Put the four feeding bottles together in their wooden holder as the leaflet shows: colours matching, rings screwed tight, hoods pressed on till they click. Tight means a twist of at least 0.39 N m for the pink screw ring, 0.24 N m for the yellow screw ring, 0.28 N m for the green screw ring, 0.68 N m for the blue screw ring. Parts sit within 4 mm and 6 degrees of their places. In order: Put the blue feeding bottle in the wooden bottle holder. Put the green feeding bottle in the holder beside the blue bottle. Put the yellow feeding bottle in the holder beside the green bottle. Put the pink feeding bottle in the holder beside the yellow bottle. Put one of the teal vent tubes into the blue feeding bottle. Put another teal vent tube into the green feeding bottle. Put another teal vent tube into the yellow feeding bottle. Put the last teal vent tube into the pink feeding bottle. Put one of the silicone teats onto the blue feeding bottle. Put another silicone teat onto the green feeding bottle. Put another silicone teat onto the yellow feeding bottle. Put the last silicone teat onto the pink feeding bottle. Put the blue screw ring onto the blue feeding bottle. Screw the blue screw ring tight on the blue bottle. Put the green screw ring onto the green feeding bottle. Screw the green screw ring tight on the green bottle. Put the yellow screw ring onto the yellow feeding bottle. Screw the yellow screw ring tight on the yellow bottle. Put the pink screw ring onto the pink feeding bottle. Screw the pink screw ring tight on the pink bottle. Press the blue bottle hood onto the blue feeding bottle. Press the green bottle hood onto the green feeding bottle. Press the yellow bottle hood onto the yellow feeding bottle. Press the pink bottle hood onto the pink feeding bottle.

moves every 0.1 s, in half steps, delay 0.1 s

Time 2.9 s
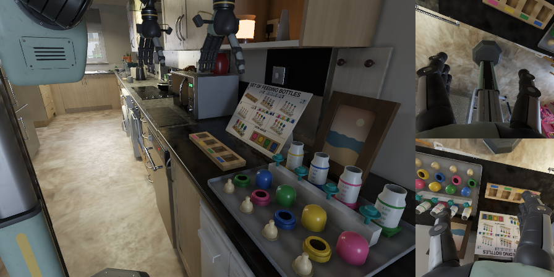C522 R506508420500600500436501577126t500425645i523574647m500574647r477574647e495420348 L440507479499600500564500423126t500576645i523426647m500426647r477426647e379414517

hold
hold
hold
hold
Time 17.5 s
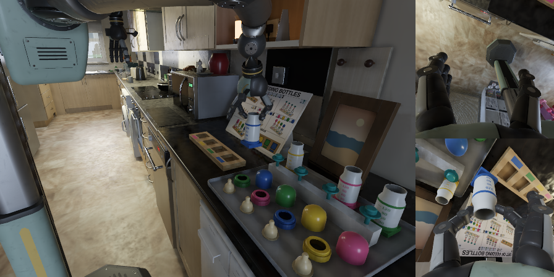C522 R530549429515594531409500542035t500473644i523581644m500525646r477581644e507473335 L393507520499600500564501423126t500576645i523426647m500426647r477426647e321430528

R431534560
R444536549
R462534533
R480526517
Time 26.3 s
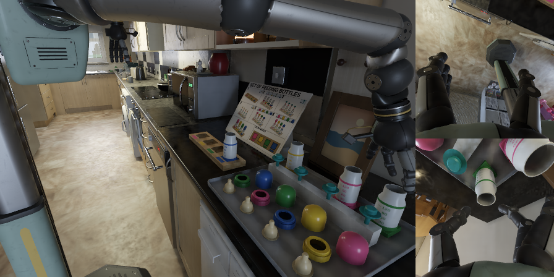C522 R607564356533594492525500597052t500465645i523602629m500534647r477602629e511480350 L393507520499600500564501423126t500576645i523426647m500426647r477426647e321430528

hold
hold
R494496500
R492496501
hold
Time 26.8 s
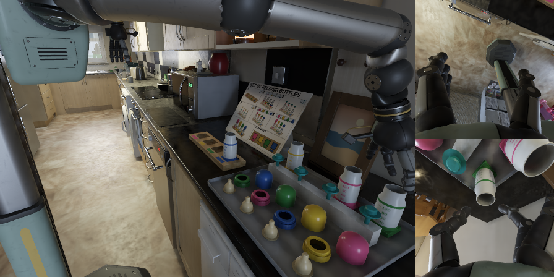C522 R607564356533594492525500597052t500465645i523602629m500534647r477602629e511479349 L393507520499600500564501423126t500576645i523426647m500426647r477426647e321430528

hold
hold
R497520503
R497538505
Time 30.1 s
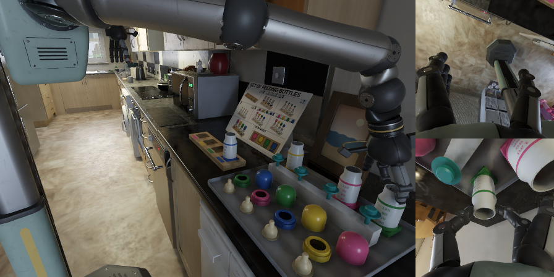C522 R607573357533594492525500597035t500472644i523598633m500525646r477598633e511485356 L393507520499600500564501423126t500576645i523426647m500426647r477426647e321430528

Rt500513496i500494505m500481494r500494505
Ri500493505r500493505
R494492500i500494504r500493504
R494470500t500513497r500493504
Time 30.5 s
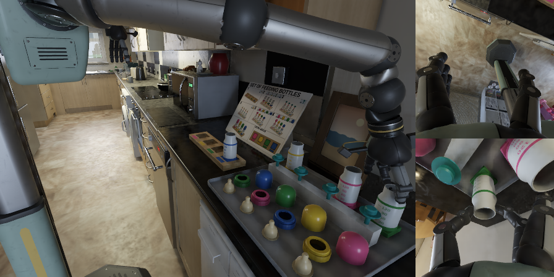C522 R607573357533594492525500597035t500473644i523590639m500525646r477590638e511485355 L393507520499600500564501423126t500576645i523426647m500426647r477426647e321430528

R492444501i500495503r500493504
R485416505i500495503r500493504
R476398510501500502500i500495503r500493504
R462398519i500496502r500493503
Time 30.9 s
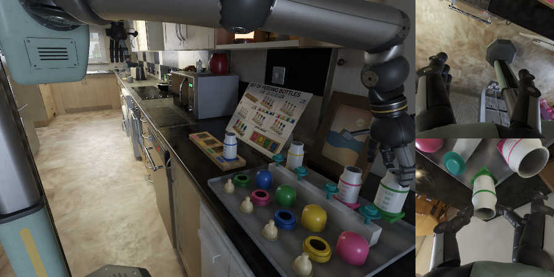C522 R604557358533594492525500597035t500473645i523585642m500525646r477583643e510476344 L393507520499600500564501423126t500576645i523426647m500426647r477426647e321430528

R449406531e489456451
R438418541
R429428552i500497501
R425440560e490474482
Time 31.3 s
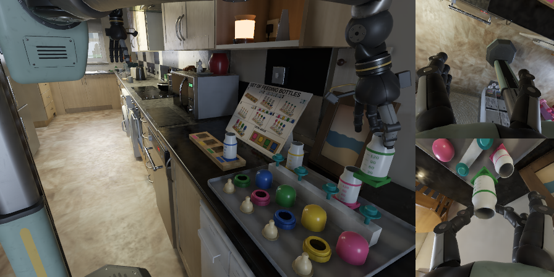C522 R592538366534594491525500597035t500473645i523582643m500525646r477578645e506468333 L393507520499600500564501423126t500576645i523426647m500426647r477426647e321429529

R426450564e494456494
R423456569i500497501e497444505
R419462574e497440511
R417472575e501444523
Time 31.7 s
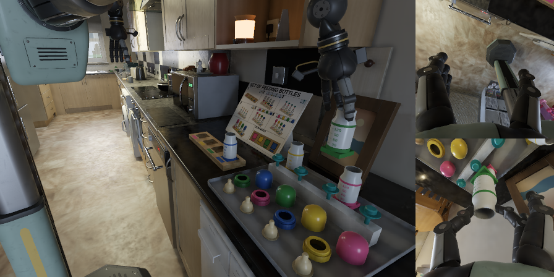C522 R576529380534594491525500597035t500473645i523578645m500525646r477578645e505458331 L393507520499600500564501423126t500576645i523426647m500426647r477426647e321429528

R418474579501500502500e501446529
R421478580e502446539
R421482580e505454547
R423486579501500502500e506460553
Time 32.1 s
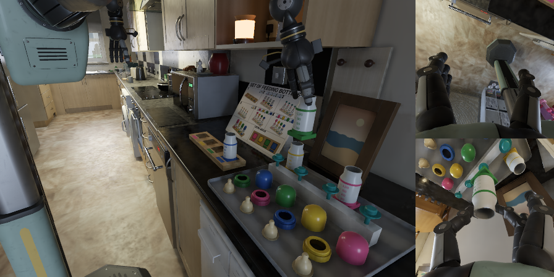C522 R559525397534594491525500597035t500473645i523578645m500525646r477578645e505447339 L393507520499600500564501423126t500576645i523426647m500426647r477426647e321430528

R425490581e503452562
R424494585e497438575
R426496585e493442582
R426500585e495460583
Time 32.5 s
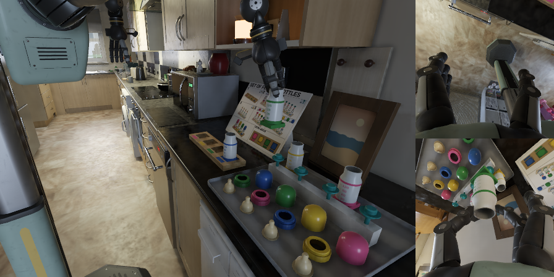C522 R543524415534594491525500597035t500473645i523578645m500525646r477578645e505435354 L393507520499600500564501423126t500576645i523426647m500426647r477426647e321429528

R426504585e492470587
R428510584503500501500e486470595
R430516583e486482595
R433522580e490500593
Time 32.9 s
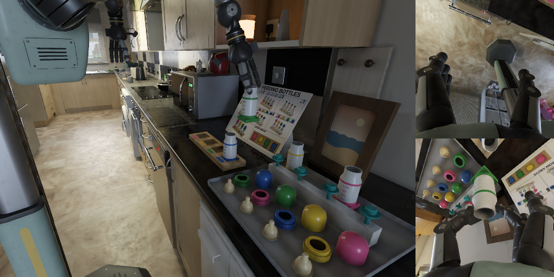C522 R528526434533594491526500597035t500473645i523578645m500525646r477578645e503429374 L393507520499600500564501423126t500576645i523426647m500426647r477426647e321430528

R435530580e489512596
R438538576e486520595
R442548573e484530593
R446564568e485542591
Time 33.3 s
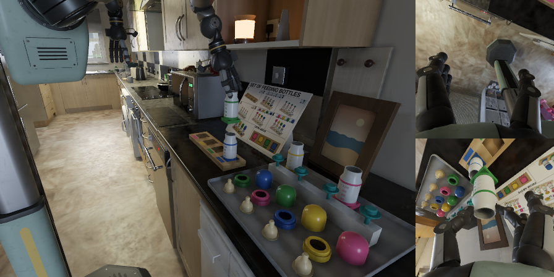C522 R514535452533594491526500597035t500473645i523578645m500525646r477578645e500433395 L393507520499600500564501423126t500576645i523426647m500426647r477426647e321430528

R457574556e486552582
R469578539e490556566
R480578523e494554548
R490562509
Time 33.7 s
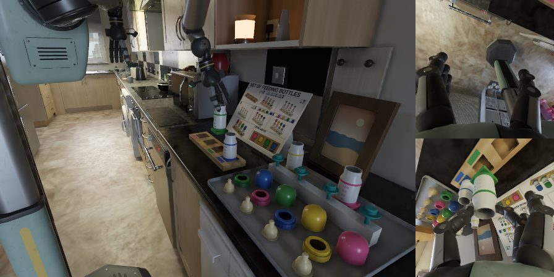C522 R507553463533594491526500597035t500473645i523578645m500525646r477578645e498444409 L393507520499600500564500423126t500576645i523426647m500426647r477426647e321429528

R497540499e504538513
R499520496e506528504
hold
R499498496
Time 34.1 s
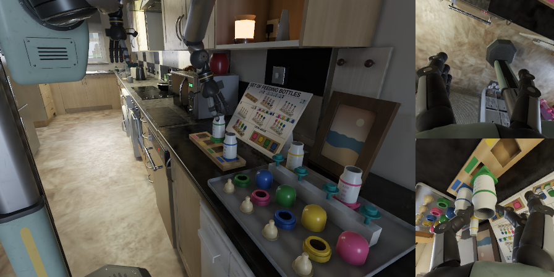C522 R507558463533594492526500597035t500473645i523578645m500525646r477578645e499449410 L393507520499600500564501423126t500576645i523426647m500426647r477426647e321430528

hold
hold
hold
hold
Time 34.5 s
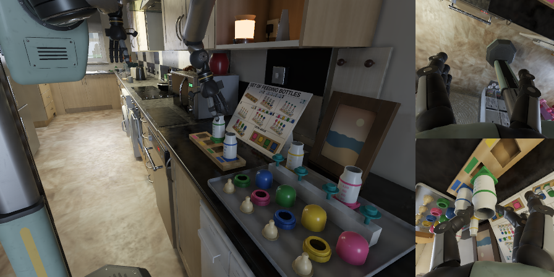C522 R507558463533594492525500597035t500473645i523578645m500525646r477578645e499449410 L393507520500600500564500423126t500576645i523426647m500426647r477426647e321430528

hold
R501498496
R504498494
hold
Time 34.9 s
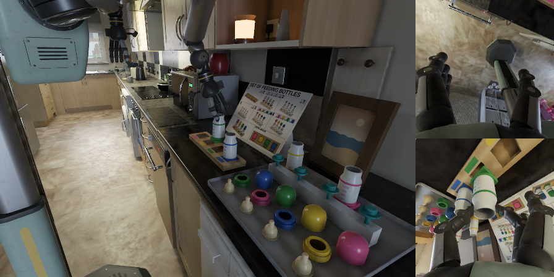C522 R507558463533594492525500597035t500473645i523578645m500525646r477578645e499449410 L393507520499600500564501423126t500576645i523426647m500426647r477426647e321430528

hold
hold
R503514489497500499500
R503528484497500497500
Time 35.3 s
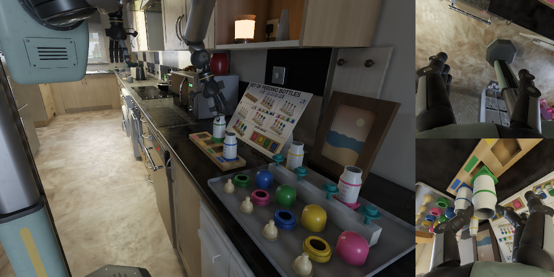C522 R508560462533594491525500597035t500473645i523578645m500525646r477578645e499450410 L393507520499600500564501423126t500576645i523426647m500426647r477426647e321430528

R502536487
R500534494499500498500
R499520496
hold
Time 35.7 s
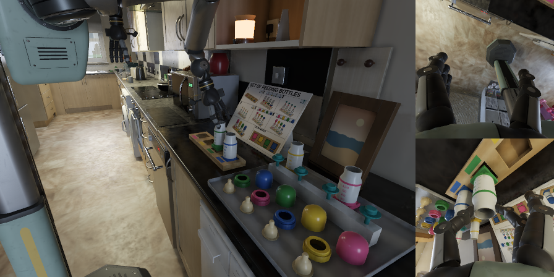C522 R508567461534593490526501597035t500473645i523578645m500525646r477578645e499455412 L393507520499600500564501423126t500576645i523426647m500426647r477426647e321430528

R499498496
hold
hold
hold
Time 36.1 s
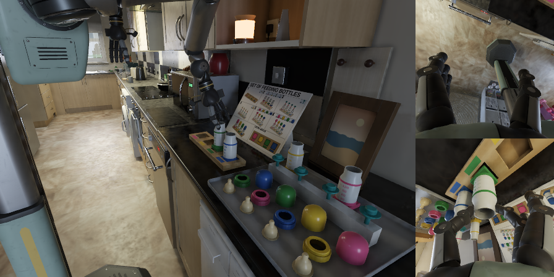C522 R508567461534593490526501597035t500473645i523578645m500525646r477578645e499455412 L393507520499600500564501423126t500576645i523426647m500426647r477426647e321430528

hold
R499500498
R497502499
R496504499501498502500
R497506497
R499510496500500500500
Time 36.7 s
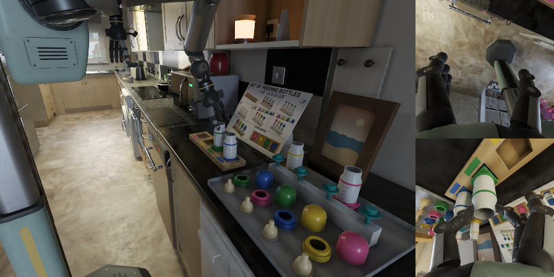C522 R508567461534594490525501597035t500473645i523578645m500525646r477578645e499456412 L393507520499600500564500423126t500576645i523426647m500426647r477426647e321430528

R499510496
R499510496
R499510498
R499510498
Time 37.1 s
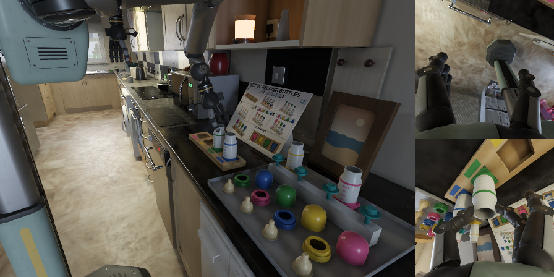C522 R507570461534594490525501597035t500473645i523578645m500525646r477578645e499458413 L393507520499600500564501423126t500576645i523426647m500426647r477426647e321430528

R501508496
R501508496
R499498496
hold
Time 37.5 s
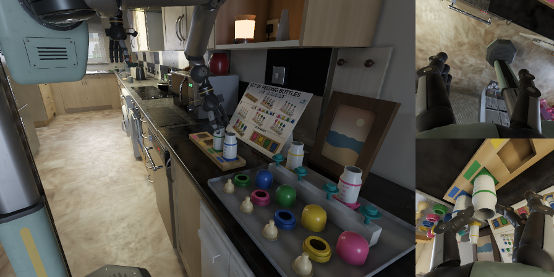C522 R508571461534593490525501597035t500473645i523578645m500525646r477578645e499458413 L393507520500600500564500423126t500576645i523426647m500426647r477426647e321430528

hold
hold
hold
hold
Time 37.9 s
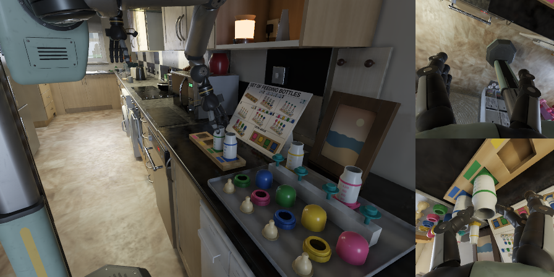C522 R507571461534594490525501597035t500473645i523578645m500525646r477578645e499458413 L393507520499600500564501423126t500576645i523426647m500426647r477426647e321430528

Rt500512496m500483495
Rt500505499m500492499
R501496497t500499500m500500501
Rm500501500
Rt500499500
R499498496t500499500m500500499
Rt500498500i500502499m500501499r500502499
Rt500494500i500506497m500506500r500506497
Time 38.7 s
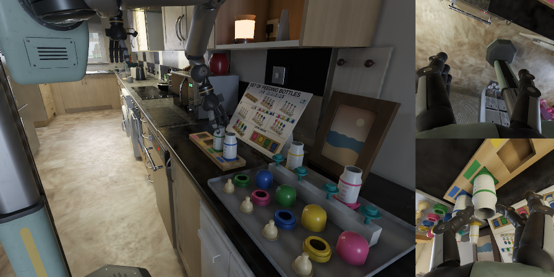C522 R508571461534594490525501597039t500471645i523578645m500527647r477578645e499458413 L393507520499600500564501423126t500576645i523426647m500426647r477426647e321430528

Rt500493500i500513493m500507500r500515492
Rt500495500i500514492r500515492
Ri500513492r500516490
R499492496i500511492m500501500r500510492
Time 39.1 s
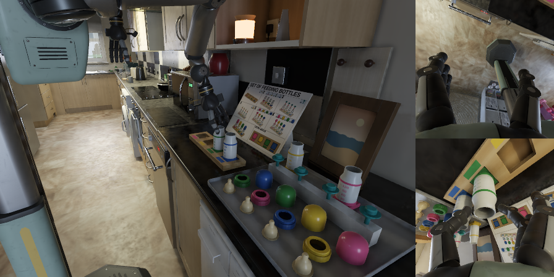C522 R508571461534594490525501597051t500465645i523590638m500534646r477592637e499458413 L393507520499600500564501423126t500576645i523426647m500426647r477426647e321430528

R499472498i500509493r500508494
R503458497i500507494r500505496
R508460491
R520470483
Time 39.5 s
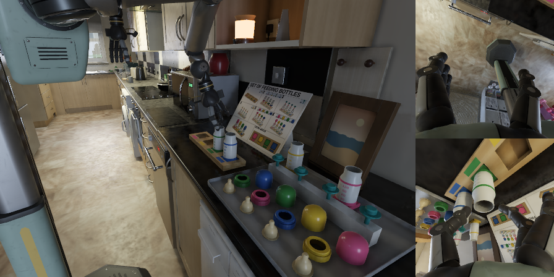C522 R508565461534593490525501597052t500465645i523601630m500534646r477602630e500454410 L393507520499600500564500423126t500576645i523426647m500426647r477426647e321430528

R547476470499498498500
R571484458501492496500i500501500e522484451
R585488450504484492500e532498431
R589490444503478489500e536508417
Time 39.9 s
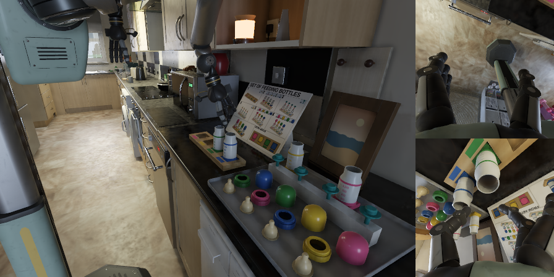C522 R520560455537593492521500598052t500465645i523603628m500534646r477602629e505451399 L393507520500600500564500423126t500576645i523426647m500426647r477426647e321430528

R585494443504476486500e535518411
R580494447503474484500e532532404
R578496450503472482500e526538405
R578496450500474481500e518536404
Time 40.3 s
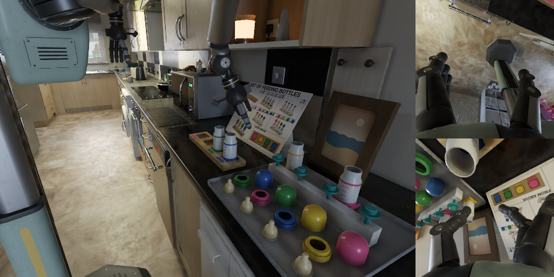C522 R538559444546589502501497600052t500465645i523603629m500534646r477602629e512456377 L393507520500600500564500423126t500576645i523426647m500426647r477426647e321430528

R580498449500474479500e510530407
R582500448500474479500e504530408
R585506445500476481500e500534410
R585508445499480484500e495536418
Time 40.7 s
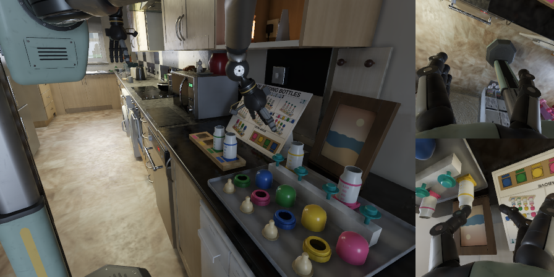C522 R556559433557581512482498598052t500465645i523603629m500534646r477602629e512463357 L393507520500600500564500423126t500576645i523426647m500426647r477426647e321429528

R577512452500488487500
R560514464500494494500
R537518478
R519518488
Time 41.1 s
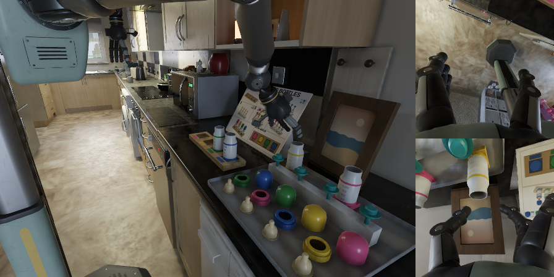C522 R572562424562577516474500597052t500465645i523603629m500534646r477602629e511468348 L393507520499600500564501423126t500576645i523426647m500426647r477426647e321429528

R505510496
R499500498
hold
hold
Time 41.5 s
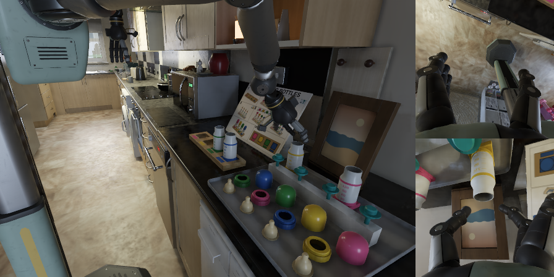C522 R574564424561577517474500596052t500465645i523603629m500534646r477602629e511469348 L393507520499600500564501423126t500576645i523426647m500426647r477426647e321429528

hold
hold
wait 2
R496498501
hold
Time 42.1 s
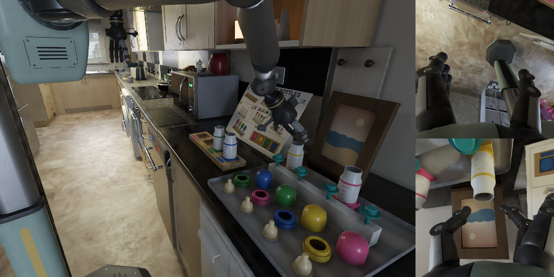C522 R574564424562577517474500596052t500465645i523603629m500534646r477602629e511469348 L393507520499600500564501423126t500576645i523426647m500426647r477426647e321429528

R496498501
hold
hold
R497502499
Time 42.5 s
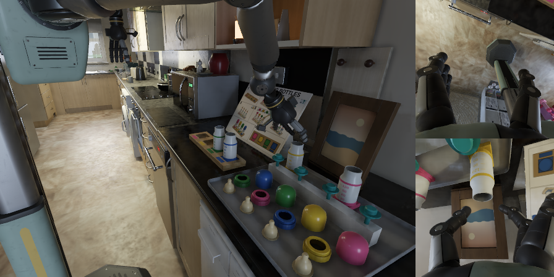C522 R573564424562577517474500596052t500465645i523603629m500534646r477602629e511469349 L393507520499600500564501423126t500576645i523426647m500426647r477426647e321429528

R497518497501502497500
R496536495501504497500
R494540496
R497530497e499528504
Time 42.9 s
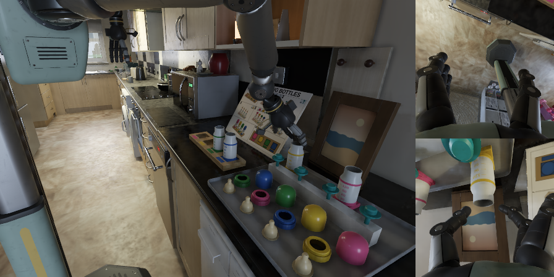C522 R573570424562576516476500597052t500465645i523603629m500534646r477602629e512472350 L393507520499600500564501423126t500576645i523426647m500426647r477426647e321429528

R499516498e499524498
Re499512503
hold
hold
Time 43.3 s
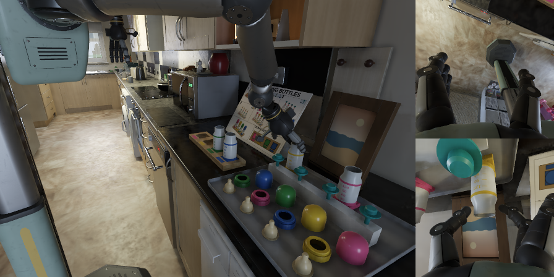C522 R573573424563576516476500597052t500465645i523603629m500534646r477602629e511475350 L393507520499600500564501423126t500576645i523426647m500426647r477426647e321429528

hold
R497498499
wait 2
Rt500502500m500498500
R497498499500502500500t500505500m500495500
Rt500508500m500492500
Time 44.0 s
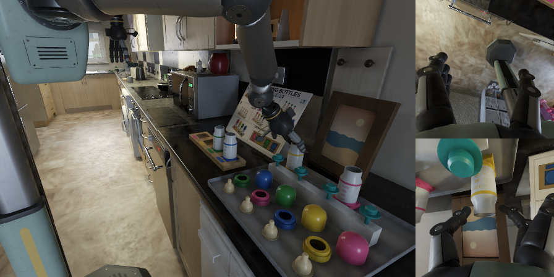C522 R573573423563576516476500597051t500465645i523603629m500533646r477602629e511475350 L393507520499600500564501423126t500576645i523426647m500426647r477426647e321429528

Rt500501500m500497500
Rt500504499i500499501m500494499r500499500
R497498499500498500500t500501500i500499500m500499500r500500499
Rt500505500m500496500r500501499
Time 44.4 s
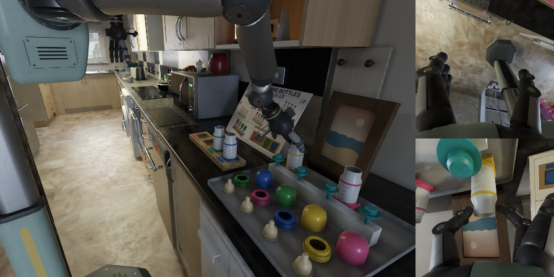C522 R573573424563576515476500597040t500470645i523602629m500527646r477601630e511475350 L393507520499600500564501423126t500576645i523426647m500426647r477426647e321429528

Ri500501499m500496500
Rt500500501m500499500
Rt500504499i500503498m500492498r500498502
R498494501t500509497i500499501m500485495r500494505
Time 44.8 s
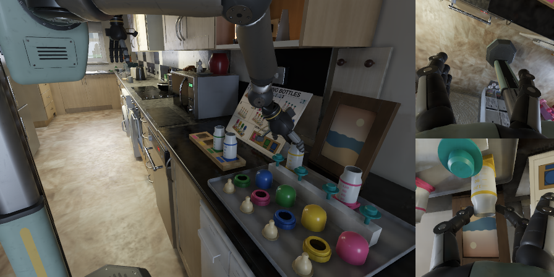C522 R573573423562576516476500597038t500471645i523600631m500526647r477603629e511475349 L393507520499600500564501423126t500576645i523426647m500426647r477426647e321429528

R498472501t500513496i500494505m500481494r500494505
R494446502i500493505r500494505
R481420512t500513496i500492506m500481494r500494505
R465410522i500494505r500494505e503462503
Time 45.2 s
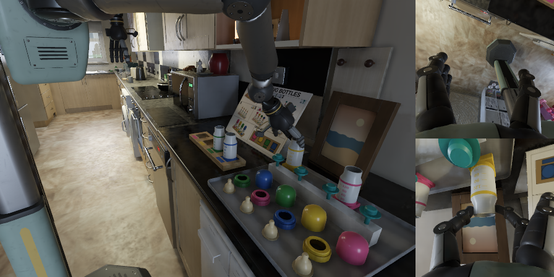C522 R572566424562576516475500597035t500472645i523595636m500525646r477597634e511471347 L393507520499600500564501423126t500576645i523426647m500426647r477426647e321429528

R447414538i500493504r500493505e502462520
R434428550e507466542
R427442559i500498501
R419450562r500496502
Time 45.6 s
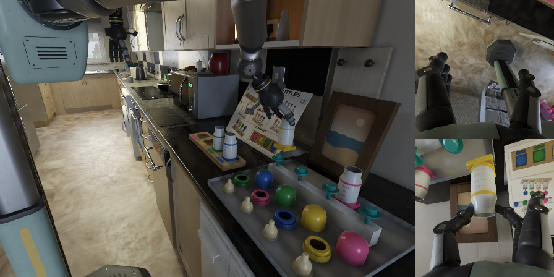C522 R561549433563576516475500597035t500473644i523584643m500525646r477589640e512464353 L393507520499600500564501423126t500576645i523426647m500426647r477426647e321429528

R415458563
R413464564500500500500r500496502e500472586
R412470566r500495502e492450599
R412476566500498500500e480434614
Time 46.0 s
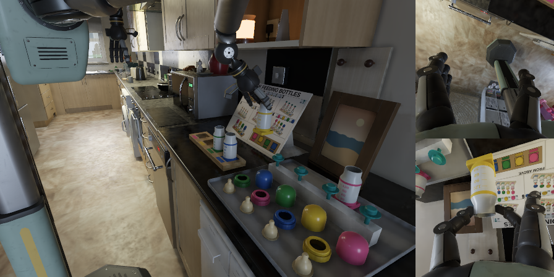C522 R543540447563576517475500597035t500473644i523584643m500525646r477585642e512457371 L393507520499600500564501423126t500576645i523426647m500426647r477426647e321429528

R408478567r500495502e466424618
R409484565r500496502e452430620
R411490564e442438619
R409498565501500502500e434452614
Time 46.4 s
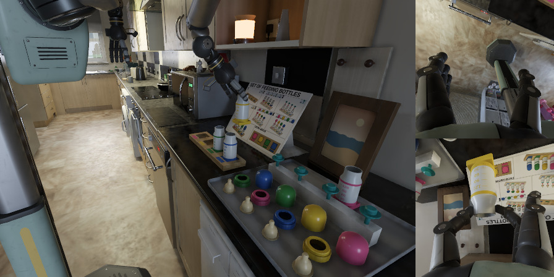C522 R524537461563576517474500597035t500473644i523584643m500525646r477579644e503441397 L393507520499600500564501423126t500576645i523426647m500426647r477426647e321429528

R413508562e433474605
R416522558e441504597
R426540551e450528585
R438558543500498500500e454540578
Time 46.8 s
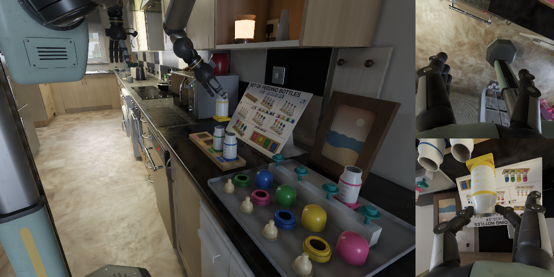C522 R505540475563576517474500597035t500473644i523584643m500525646r477578645e490440418 L393507520499600500564501423126t500576645i523426647m500426647r477426647e321429528

R459570528e465550562
R475572514e480554542
R489560504e491544524
R497536497
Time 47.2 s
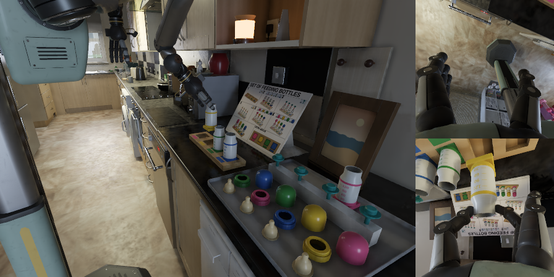C522 R497556482562576517474500596035t500473644i523584643m500525646r477578645e484450429 L393507520499600500564500423126t500576645i523426647m500426647r477426647e321429528

R499516496
R499504496
hold
hold
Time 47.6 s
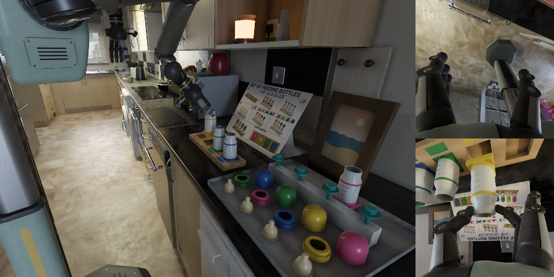C522 R497559481562576517473500596035t500473644i523584643m500525646r477578645e484452429 L393507520499600500564501423126t500576645i523426647m500426647r477426647e321429528

hold
hold
hold
hold
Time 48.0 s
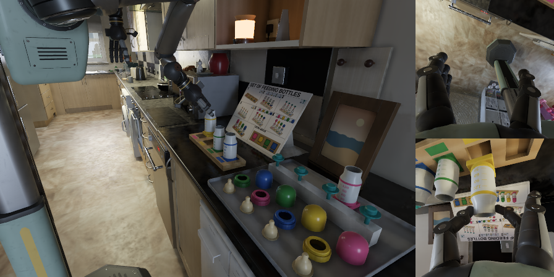C522 R497559482562576517473500596035t500473644i523584643m500525646r477578645e484452429 L393507520499600500564500423126t500576645i523426647m500426647r477426647e321429528

R501498496
R502498493
hold
hold
